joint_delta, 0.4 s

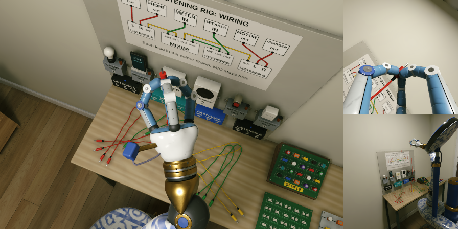R joints 27 -13 -6 71 97 60 -5, 431 3 832, 77 52 38, 33 -82 46, 5, tips 0 -12 133, 5 3 127, -11 8 133. Torso joints 461. Base. Camera 199 -103 1282, 35 13 -93, 38 -92 1

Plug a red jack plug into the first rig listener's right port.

R466440513674557520370495t500507494i500500501m508492493
